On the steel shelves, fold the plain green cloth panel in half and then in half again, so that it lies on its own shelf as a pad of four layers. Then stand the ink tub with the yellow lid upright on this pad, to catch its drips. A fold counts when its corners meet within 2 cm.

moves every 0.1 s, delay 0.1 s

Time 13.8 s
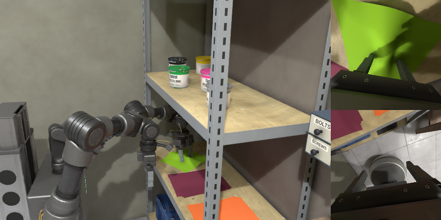C519 R479671529500600500514500401110e433594473 L528708639514598486571500570057e461631618

L500503500500500500490
L500503500500500500490
L500503500500500500490
L500503500500500500490
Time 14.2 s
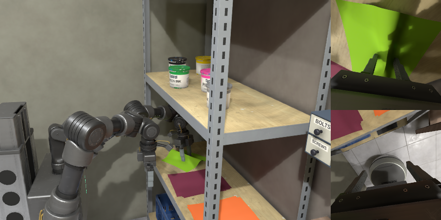C519 R479671529500600500514500401110e433594473 L528708639514598486571500570038e461631618

L500503500500500500490
L501503500500500500490
L501503500500500500490
L500503501500500500490
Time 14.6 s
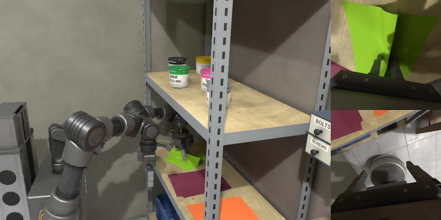C519 R479671529500600500514500401110e433594473 L528708639514598486571500570018e461631618

L500503501500500500492
L500503500500500501493
L500503500500500501495
hold
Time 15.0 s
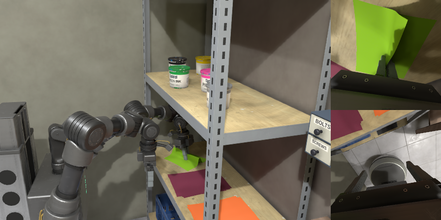C519 R479671529500600500514500401110e433594473 L528708640513598486571500570006e461631618

hold
hold
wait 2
L500492500
L499481500
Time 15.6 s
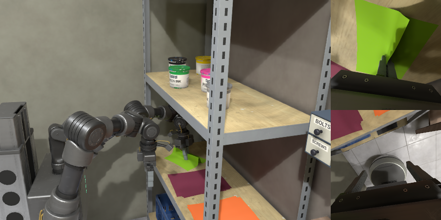C519 R479671529500600500514500401110e433594473 L528708640514598486571500570002e461631618

L494470498500501499500
L486467495500503499500
L470478490499507498500
L455492486499511498500
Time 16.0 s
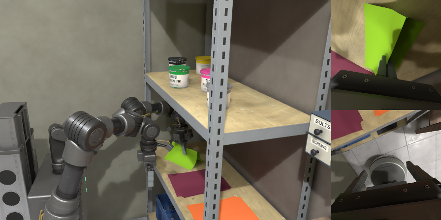C519 R479671529500600500514500401110e433594473 L525698639514598486572499569002e457625618

L447498484499513497500
L446499484499513497500
L445500484499513497500
L446501484499513498500
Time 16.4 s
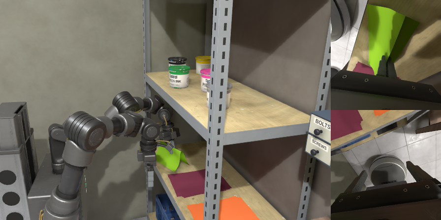C519 R479671529500600500514500401110e433594473 L505696633516597482583496556002e449614602

L445500483498513498500
L446501484498513498500
L447503484498513499500e481487485
L450508485499512499500e479486490
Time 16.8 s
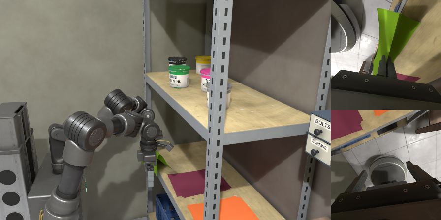C519 R479671529500600500514500401110e433594473 L482696627517596477591493540002e442609590

L457520487500510501500e491495492
L468532491501507503500
L487538496502504505500e520515497
L505533502504501505500e521516500
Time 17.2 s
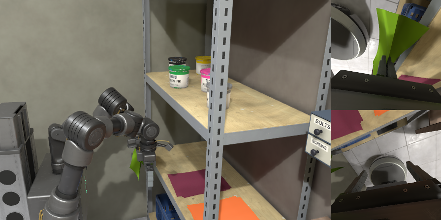C519 R479671529500600500514500401110e433594473 L464704622514596474596493527002e439607586

L520513506504500505500
L530493509504500504500
L535483510503500502500
L537483511502500502500
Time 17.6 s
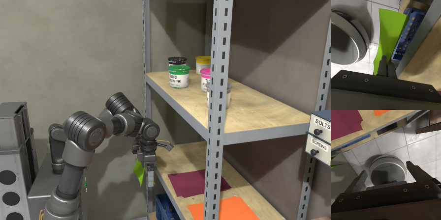C519 R479671529500600500514500401110e433594473 L471710624507598479597499526002e445612586

L540490512
L543498513
L545502513
L545502513e517517526
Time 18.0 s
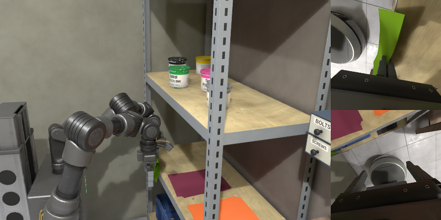C519 R479671529500600500514500401110e432594473 L488705628504598481597501526002e449614593

L544502513e517519527
L541503512
L534503510
L524504508
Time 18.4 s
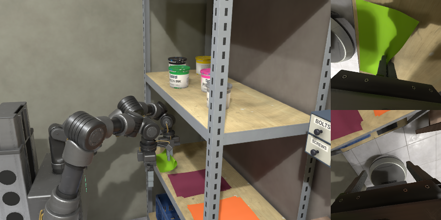C519 R479671529500600500514500401110e433594473 L506706633504598481597501526002e456622606

L513503504
hold
hold
hold
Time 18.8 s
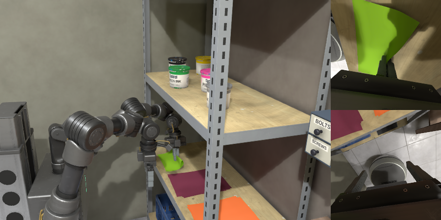C519 R479671529500600500514500401110e433594473 L513707635505598481597500526002e458625611

L501500501501500498510
L503500501501500497521
L506499501502500495500
L508498502502501493532
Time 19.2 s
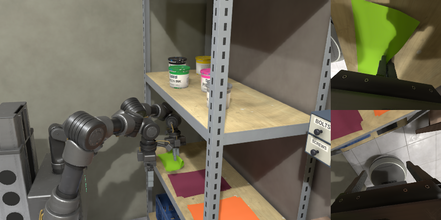C519 R479671529500600500514500401110e433594473 L513707635507598482596498526009e458625610

L509495502502502491500e501499489
L509493502503504490518
L509492501503507490500
L508490500502509490500
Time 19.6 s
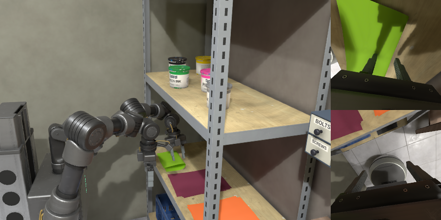C519 R479671529500600500514500401110e433594473 L517706636518597484596485523055e458624605

L505492498501513493500
L501494495500517497497
L499496495500518500500
L499496495501519500500
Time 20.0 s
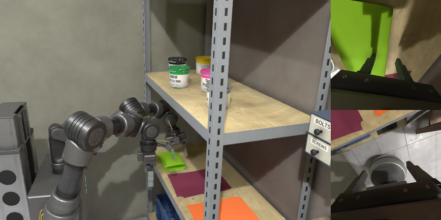C519 R479671529500600500514500401110e433594473 L519702635525595482597476504054e458623605

L499498495502519501500
L499500495502518501500
L499501495503518501500
L499500495503519500500e501502502
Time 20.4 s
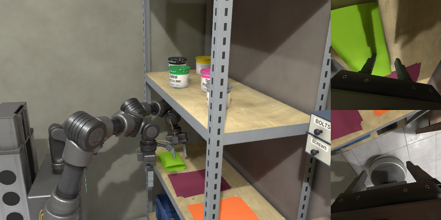C519 R479671529500600500514500401110e433594473 L519702633518596478595477478052e459625608

L498500495503519500500e500501502
L498500496503518499500e499500501
L498500496503518499500e499499500
L497499496503518499500e500499499
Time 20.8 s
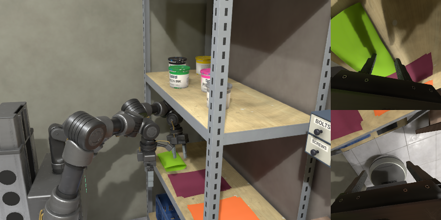C519 R479671529500600500514500401110e433594473 L518702631513597478585478451052e459626609

L497500496503518499500e500499498
L496501496503518499500e499498497
L496500496503519499500e500499496
L496499497503519499500e501500494
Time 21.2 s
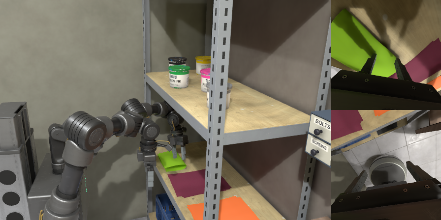C519 R479671529500600500514500401110e433594473 L517702629509598480568479430052e459626608

L496500497503519498500e500499493
L496501497502518498497e499498494
L496500498502517498497e499499494
L496500498502516498500e500499494
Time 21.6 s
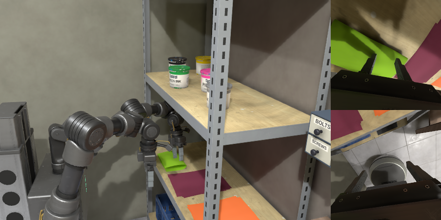C519 R479671529500600500514500401110e433594473 L515702628506598482546481413052e459625606

L497500498502513498500e500499494
L498500499501510499497
hold
hold
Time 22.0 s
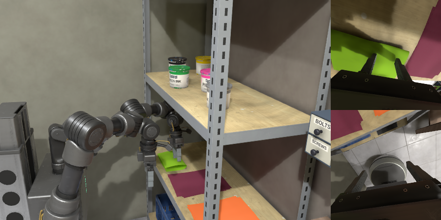C519 R479671529500600500514500401110e433594473 L514702628505598483527482405052e459625604

L499500500500500500500
hold
hold
hold
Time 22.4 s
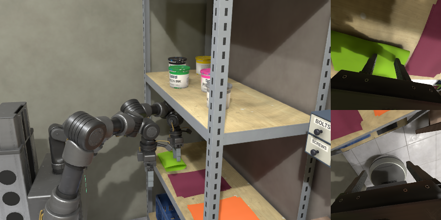C519 R479671529500600500514500401110e433594473 L513702628504598483526482405049e459625604

hold
L498502500503501501500
L496505500507502502500
L495508499511503503500
L494510499513504503500
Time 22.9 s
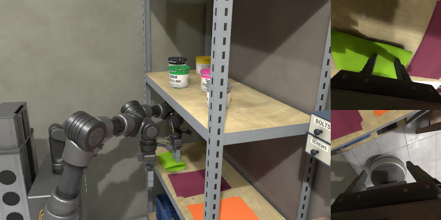C519 R479671529500600500514500401110e433594473 L512703628502599489524489404049e459625600

L494510499511504503500
L496508500509502502505
L498507501506501501500
L499505502504501501519
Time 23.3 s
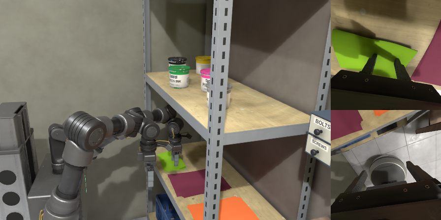C519 R479671529500600500514500401110e433594473 L510707628499600505520505402053e461629586

L499502505501500500500
L498502507500500500518
L498501509499500500500
L498502509499500500519
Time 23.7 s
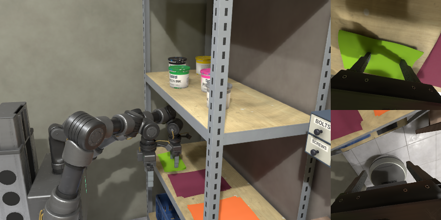C519 R479671529500600500514500401110e433594473 L510708630499600506520506402085e462630585

L498502510
L498502509499500500510
L498502508
L499502506499500500500
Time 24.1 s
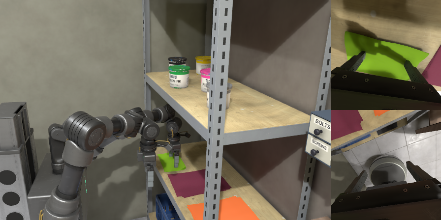C519 R479671529500600500514500401110e433594473 L509708634499600504520504402110e462630589

L499504503498500500500
L500506502497500499500
hold
hold
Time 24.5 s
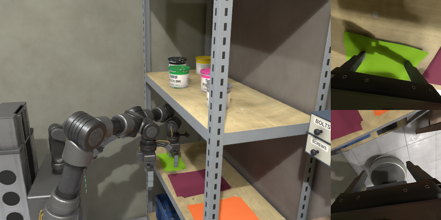C519 R479670529500600500514500401110e433594473 L509709635501600500520500402109e462630592

L500504500500500501490
L500504500500500501490
L500504500500500500490
L500504500500500500490
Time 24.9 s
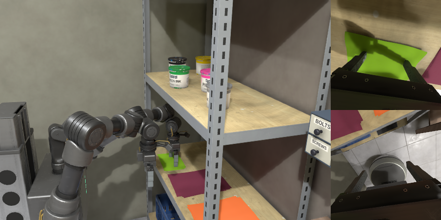C519 R479671529500600500514500401110e433594473 L509709635500600500519500402100e462630592

L500504500500500500490
L500504500500500500490
L500504500500499500490
L500504500500499501490
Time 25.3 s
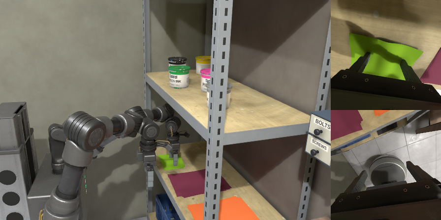C519 R479671529500600500514500401110e433594473 L509709635501600500520500402080e462630592

L500504500500500501490
L500504500500500500490
L500504501500500500490
L500504500500500500490
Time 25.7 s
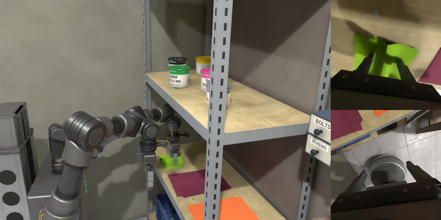C519 R479671529500600500514500401110e433594473 L509709635500600500520500402061e462630592

L500504500500500500490
hold
L500504500500500501497
hold
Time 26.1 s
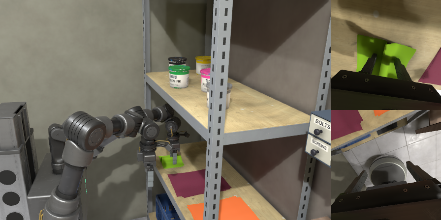C519 R479671529500600500514500401110e433594473 L509709635501600500520500402048e462630592

hold
hold
L500500500
L500497500
L500497501500500500503
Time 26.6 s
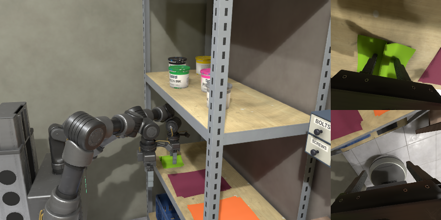C519 R479671529500600500514500401110e433594473 L509708635500600500520500402048e462630592

hold
hold
L500500499500500500490
hold
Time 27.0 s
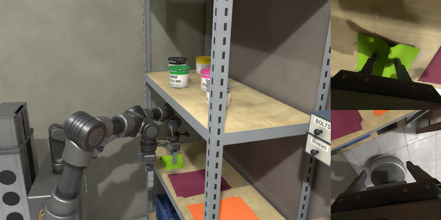C519 R479671529500600500514500401110e432594473 L509708635500600500520500402051e462629593

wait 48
L500500500500500500490
hold
hold
hold
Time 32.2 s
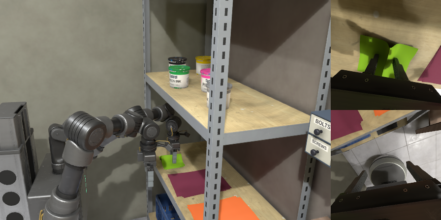C519 R479671529500600500514500401110e433594473 L509708635500600500520500402035e462629593

hold
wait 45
L500500500500500500490
hold
hold
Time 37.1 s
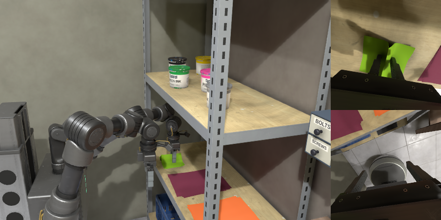C519 R479671529500600500514500401110e433594473 L509708635500600500520500402021e462629593

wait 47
L500500500500500500490
L500500500500500500490
L500500500500500500490
hold
L500500500500500500495
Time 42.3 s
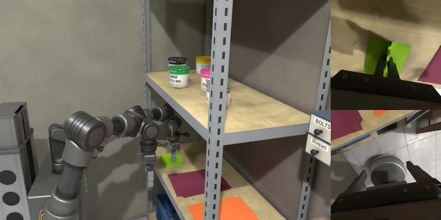C519 R479671529500600500514500401110e433594473 L509708635500600500520500402010e462629593

L500500500500500500495
hold
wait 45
L500489500
L500478500
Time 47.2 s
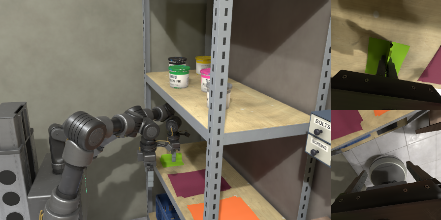C519 R479671529500600500514500401110e433594473 L509708635500600500520500402004e462629593

L499467500e486481511
L498465500500498500500
L492477499500492501500
L486492498500485502500
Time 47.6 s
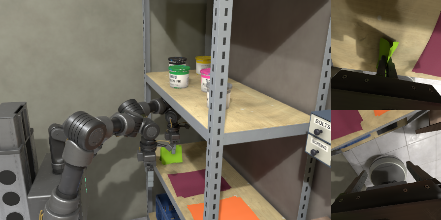C519 R479671529500600500514500401110e433594473 L508694635500600500522500402004e457623596

L482500497499481503500
L481500497499481503500
L481500497499481503500
L481500497500480503500
